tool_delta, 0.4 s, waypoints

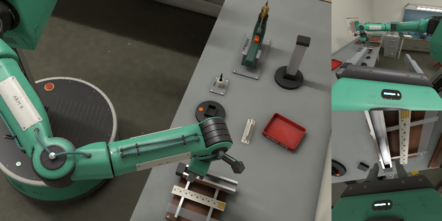R 88 1089 533, -17 98 6, -36 0 -93, 49. L 27 869 1022, -31 7 -95, -94 10 31, 110. Camera 1157, 1 83 56, 100 -1 0

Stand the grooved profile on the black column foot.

R502498527500500499500 L500500500500500500500
